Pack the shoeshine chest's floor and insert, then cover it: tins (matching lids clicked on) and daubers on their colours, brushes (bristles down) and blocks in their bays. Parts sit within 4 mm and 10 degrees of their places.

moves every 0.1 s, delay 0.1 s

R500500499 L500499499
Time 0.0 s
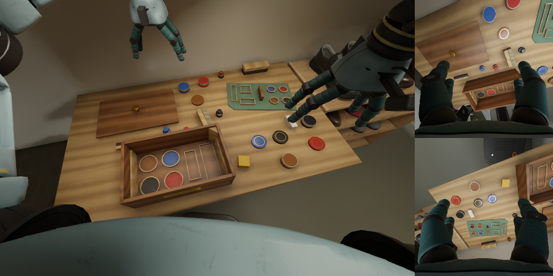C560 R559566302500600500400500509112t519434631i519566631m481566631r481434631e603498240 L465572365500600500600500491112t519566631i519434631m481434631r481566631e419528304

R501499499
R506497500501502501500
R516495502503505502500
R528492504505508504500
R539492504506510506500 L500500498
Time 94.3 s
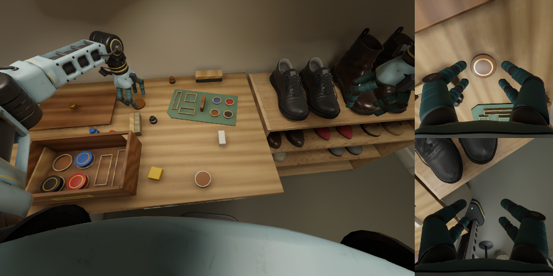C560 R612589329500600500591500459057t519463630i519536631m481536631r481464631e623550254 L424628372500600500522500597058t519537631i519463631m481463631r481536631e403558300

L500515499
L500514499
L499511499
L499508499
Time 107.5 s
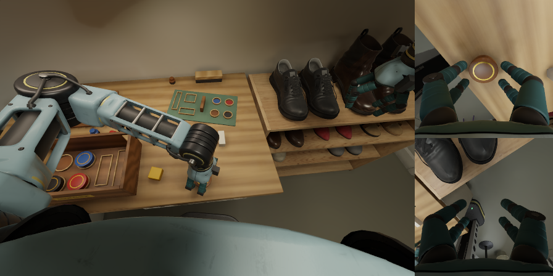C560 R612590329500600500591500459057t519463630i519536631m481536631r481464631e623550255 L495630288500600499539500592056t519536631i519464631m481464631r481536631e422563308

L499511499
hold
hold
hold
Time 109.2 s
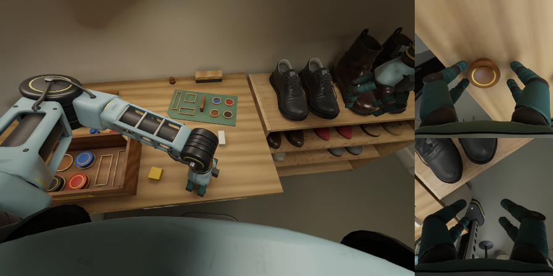C560 R612590329500600500591500459057t519463630i519536631m481536631r481464631e623550255 L495633288500600499539500592072t519553631i519464631m481464631r481552631e423564308

Li500511500m500511500
Li500510500m500510500
Li500510499m500510499
Li500510499m500510499
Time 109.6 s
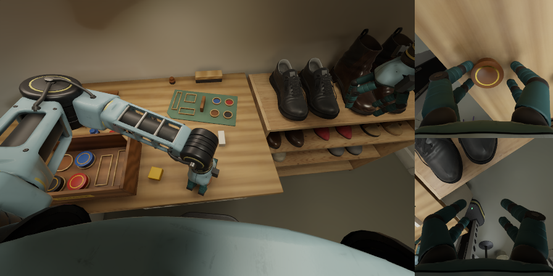C560 R612590329500600500591500459057t519463630i519536631m481536631r481464631e623550255 L495633288500600499539500592061t519553631i519476631m481476631r481552631e423564308

Li500510499m500511499
Li500510498m500510498
Li500510498m500510498
Li500510498m500510498
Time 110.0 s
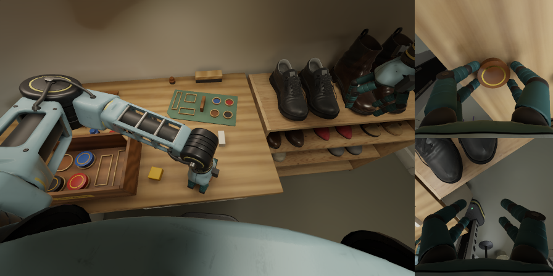C560 R612590329500600500591500459057t519463630i519536631m481536631r481464631e623550255 L495633288500600499539500592050t519553631i519487630m481487630r481552631e423564308

hold
Li500510497m500510497
Lt500498501i500511496m500512495
Lt500496501i500512495m500513494r500497501
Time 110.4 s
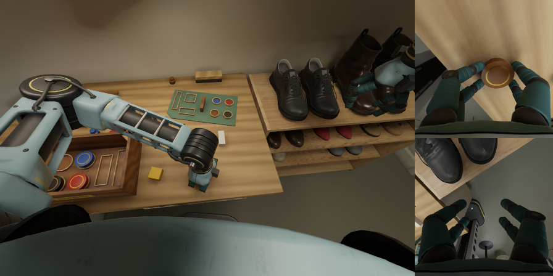C560 R612590329500600500591500459057t519463630i519536631m481536631r481464631e623550255 L495633288500600499539500592044t519555631i519495629m481496629r481555631e423564308

Lt500493501i500511494m500512493r500494501
L499500499t500490501i500510494m500509494r500489502
L499498499t499486501i500508494m500507495r500486502
L499494499
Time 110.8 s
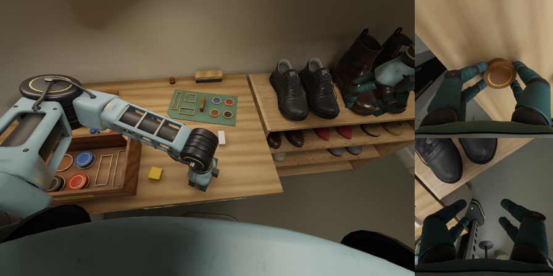C560 R612590329500600500591500459057t519463630i519536631m481536631r481464631e623550255 L495633288500600499539500592041t519556630i519498628m481499628r481557630e423564308

L499487500
L499481500
L499480500
L499487499
